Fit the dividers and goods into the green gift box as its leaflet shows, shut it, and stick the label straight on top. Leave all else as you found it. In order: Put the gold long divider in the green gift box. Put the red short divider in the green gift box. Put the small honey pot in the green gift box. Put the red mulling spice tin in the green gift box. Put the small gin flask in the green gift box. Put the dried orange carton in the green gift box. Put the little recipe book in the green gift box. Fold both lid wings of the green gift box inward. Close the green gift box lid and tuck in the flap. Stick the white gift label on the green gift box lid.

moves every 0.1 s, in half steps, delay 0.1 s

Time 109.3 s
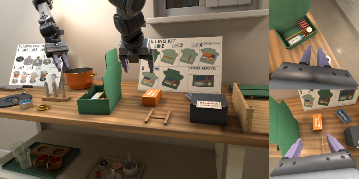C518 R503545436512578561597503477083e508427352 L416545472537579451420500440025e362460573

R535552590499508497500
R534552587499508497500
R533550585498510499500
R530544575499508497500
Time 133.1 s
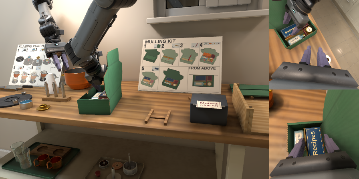C518 R463568472525577558597479485066e490479379 L416545472537579451420500440025e362460573

R489456501
R486454504
R484458503
R486466504e503500503
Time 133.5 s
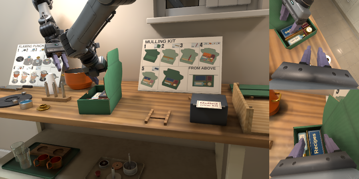C518 R460558473525577558597480485066e490478377 L416545472537579451420500440025e362460573

R489476501
R495488503
hold
R500500500
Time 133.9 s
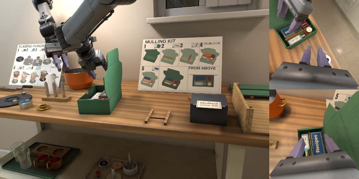C518 R458554473525577558597479485066e490478378 L416545472537579451420500440025e362460573

hold
B500500499
B495501492
B485503479
B475506463
